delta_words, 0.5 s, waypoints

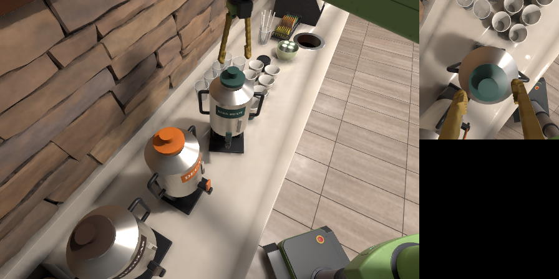R 73 406 581, 0 100 -1, 96 0 27, 71. Camera 875, -1 83 55, 100 1 0

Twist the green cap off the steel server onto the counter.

R left 1 down 1 away 4 tipaway 0 close 2
